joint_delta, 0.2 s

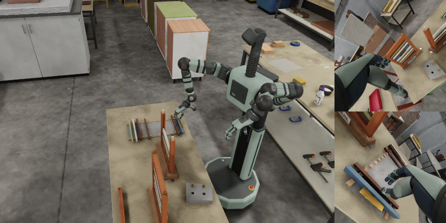R joints 109 34 -15 127 -27 56 -35, 358 -346 101, 3 -1 -100, 95 -31 3, 16, tips 13 25 104, 20 54 105, 5 54 105, -8 34 56. L joints 158 39 29 66 56 -48 -78, 539 381 577, 0 0 -100, -94 33 1, 81, tips 13 10 103, 18 -89 104, 3 -89 105, -11 -90 102. Torso joints 809. Base. Camera 1321 995 1422, -43 -67 -61, -85 53 2

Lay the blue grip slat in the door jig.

R422521498458409513440501t500500500i500500500m500500500r500500500 L499500500499499500500500 B500500500
